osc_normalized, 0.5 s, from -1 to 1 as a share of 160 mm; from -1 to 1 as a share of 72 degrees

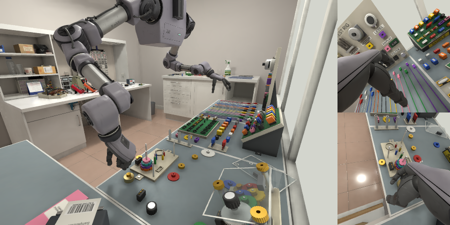R 175 -545 54, -45 -14 -88, 60 68 -41, 19, tips 15 23 124, 23 70 126, 5 44 74, -11 40 66, -27 38 60. L 290 320 190, 24 0 -97, -97 0 -24, 96, tips 15 12 123, 26 -105 124, 5 -106 125, -16 -106 122, -40 -102 103. Base. Camera 576 -824 391, -52 80 -31, 84 54 -1

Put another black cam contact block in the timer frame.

[0.229, -0.046, 0.033, 0.099, -0.174, 0.190, 0.60, 0.000, 0.000, 0.000, 0.000, 0.000, 0.000, 0.000, 0.000, 0.000, 0.000, 0.000, 0.000, 0.000, 0.000, 0.000, 0.000, 0.000, 0.000, 0.000, 0.000, 0.000, -1.00, 0.000, 0.000, 0.000, 0.000, 0.000, 0.000, 0.000, 0.000, 0.000, 0.000, 0.000, 0.000, 0.000, 0.000, 0.000, 0.000, 0.000, 0.000]
